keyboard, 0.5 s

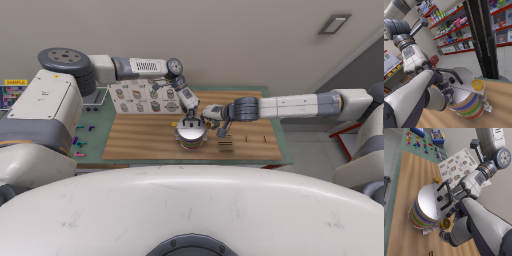R 78 525 288, 0 100 1, -78 0 62, 22, tips 15 21 125, 15 73 125, 6 43 74, -10 40 66, -22 39 59. L -18 535 335, 1 98 -21, -70 16 69, 0, tips 16 -47 120, 23 -54 124, 5 -51 121, -10 -43 56, -22 -41 51. Base. Head 0 63. Camera 719, 0 89 46, 100 0 0

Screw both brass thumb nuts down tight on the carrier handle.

R> a1 f1 w1 k1 x12 thumb 0 9 0 index -1 -6 0
